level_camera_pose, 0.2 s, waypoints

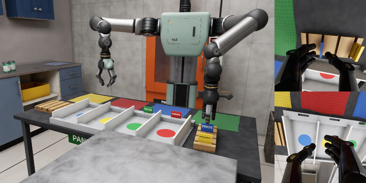R -180 269 1239, 0 100 0, 97 0 -25, 24, tips 0 -22 145, 23 20 147, 0 20 146, -23 20 147. L 339 372 955, 3 100 8, -37 9 -93, 24, tips 0 22 144, 23 -20 146, 0 -20 146, -23 -20 146. Base. Camera 460, 0 25 97, 100 -1 0
R455567560500600500597500475024t500500500i500500500m500500500r500500500 L585593489503600508463509407024t500500500i500500500m500500500r500500500 B500500500

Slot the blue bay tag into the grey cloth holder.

L585597489503600508463509407024m500499500r500499500
